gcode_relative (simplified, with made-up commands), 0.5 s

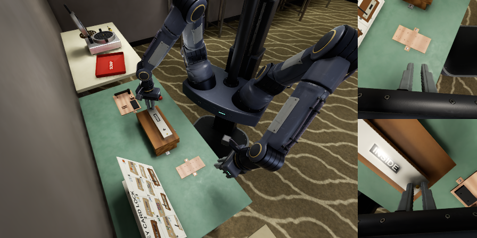R 371 -260 109, 0 0 -100, 43 -90 0, 14. L 467 192 152, -3 -50 -86, -100 7 0, 13. Base. Camera 805 262 783, -51 -40 -76, -60 80 -1

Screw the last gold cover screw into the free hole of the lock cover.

T1 G91 G1 X-0.1 Y-0.2 Z-0.1 A0.0 B0.1 C63.4 S13.8
